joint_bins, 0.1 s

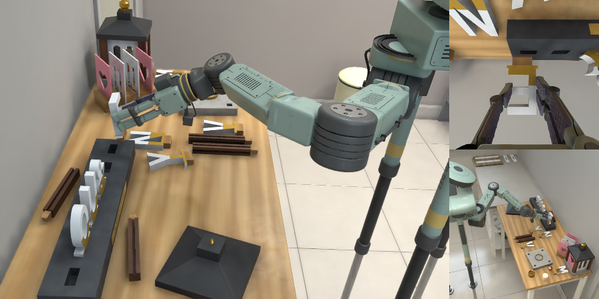R joints -62 100 92 128 -33 -65 -85, 820 -19 930, 89 -1 -46, 2 100 1, 43. Torso joints 609. Base. Camera 673 947 1489, -7 -83 -55, -100 4 7

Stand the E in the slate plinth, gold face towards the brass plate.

127 124 132 127 138 131 127 69 128 128 128 128
